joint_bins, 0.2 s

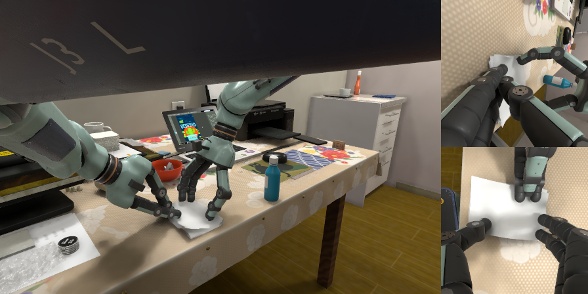R joints 31 70 39 89 129 -42 -121, 668 -122 27, 12 39 -91, 98 -21 4, 81, tips 0 -53 176, 15 51 178, -15 50 178. L joints 15 87 36 54 -26 60 65, 703 -64 43, -10 -76 -64, -8 -64 77, 0, tips 0 -24 175, 15 -22 191, -15 -22 191. Torso joints 577. Camera 238 325 362, 60 -75 -29, -78 -63 1

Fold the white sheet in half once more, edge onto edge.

128 128 128 128 128 128 128 110 128 129 128 128 128 128 128 128 128 128 128 128 128 128 128 128 0 128 128 128 128 133 126 128 131 127 128
